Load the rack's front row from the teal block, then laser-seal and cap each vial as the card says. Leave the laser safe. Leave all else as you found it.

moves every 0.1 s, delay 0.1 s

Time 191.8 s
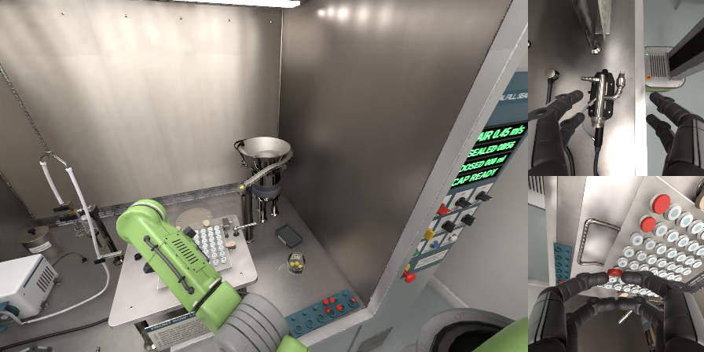C531 R444640357524592530428497569014t518484631i518514631m482508628r482492628e488601296 L364674295547586517535500406094t519555646i518445647m482445646r482555646e402612247 E479531

R484513505498496499500
R497506501500498501500
hold
hold
hold
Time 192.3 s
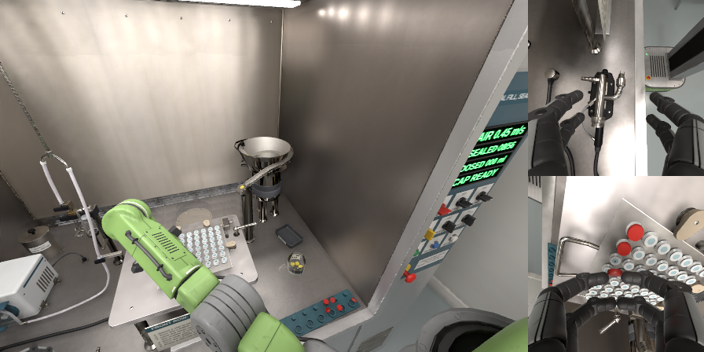C531 R438644360525593528424501566014t518484631i518514631m482508628r482492628e484600298 L364674295547586517535500406094t519555646i518445647m482445646r482555646e402612247 E479531

hold
hold
hold
R504509502
R505517504
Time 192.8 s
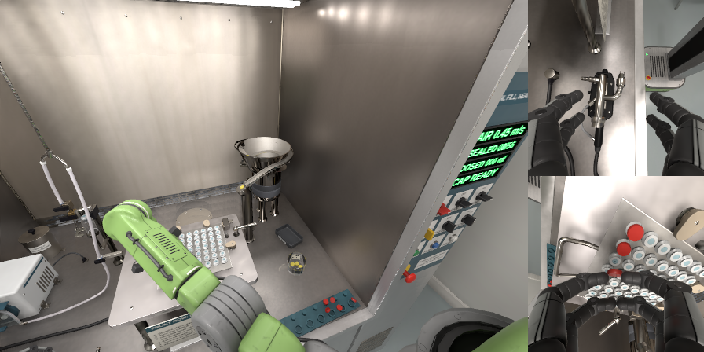C531 R438645360525593528424500565014t518484631i518514631m482508628r482492628e485601298 L364674295547586517535500406094t519555646i518445647m482445646r482555646e402612247 E479531

R504514503
R501506500
R500502497
R499501496
R499501496
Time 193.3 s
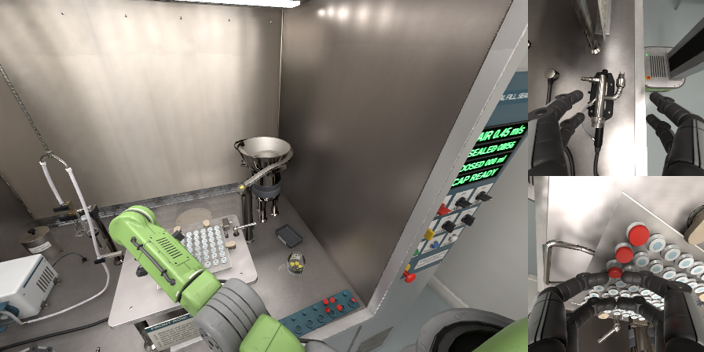C531 R438650361525593528424500566014t518484630i518514631m482508628r482492628e484603298 L364674295547586517535500406094t519555646i518445647m482445646r482555646e402612247 E479531

R500501496
R501502498
R501504499
R502505499t500503499i500493496
R502506499
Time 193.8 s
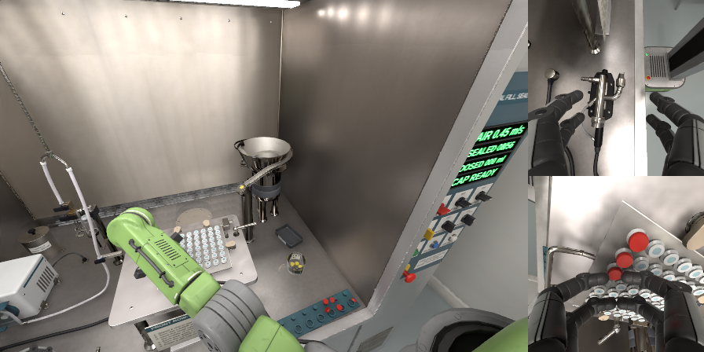C531 R437651360525593528424500566014t518484630i518514631m482508628r482492628e484604298 L364674295547586517535500406094t519555646i518445647m482445646r482555646e402612248 E479531

hold
R502504499
R502499499
R502493499
R501492499
